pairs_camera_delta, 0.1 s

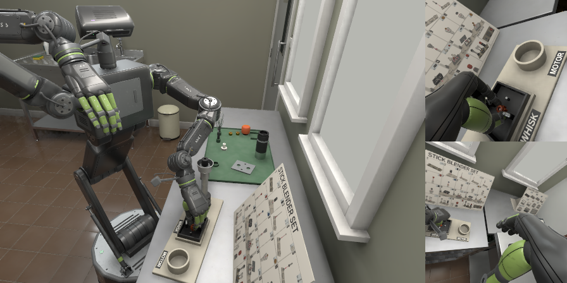R -273 -56 623, -3 86 51, 78 35 -53, 96, tips 15 -12 123, 21 106 124, 4 106 125, -13 107 122, -28 104 102. L -66 284 854, -5 88 47, -64 -39 66, 3, tips 16 -34 124, 16 -59 126, 7 -45 65, -10 -42 58, -22 -41 53. Base. Camera 721, 3 -86 -51

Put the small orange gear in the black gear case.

R: position x=+0 y=+0 z=+0 rotation rx=-0.1 ry=+0.0 rz=+0.0 | L: position x=+0 y=+0 z=+0 grip=+6 thumb thumb_x=+0 thumb_y=+5 thumb_z=+0 index index_x=-1 index_y=-5 index_z=+0 middle middle_x=+0 middle_y=+0 middle_z=+0 ring ring_x=+0 ring_y=+1 ring_z=+0 little little_x=+1 little_y=+1 little_z=+1 | base forward=+0 left=+0 turn_left=+0.0
